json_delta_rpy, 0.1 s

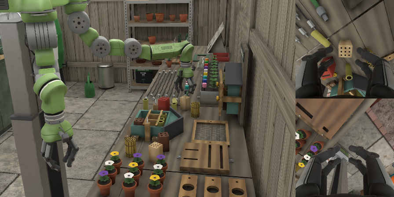R 293 -572 208, 1 1 -100, -71 -70 -1, 20, tips 19 -18 147, 18 18 147, -18 18 146, -18 -18 147. L 613 421 116, 0 0 -100, 82 -57 0, 58, tips 18 37 146, 18 -37 147, -18 -38 146, -18 38 147. Base. Camera 753 -1432 771, -18 92 -35, 98 18 -3

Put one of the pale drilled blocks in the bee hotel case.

{"left": {"position": {"x": 0.2, "y": -0.2, "z": 0.5}, "grip": 0.47}}
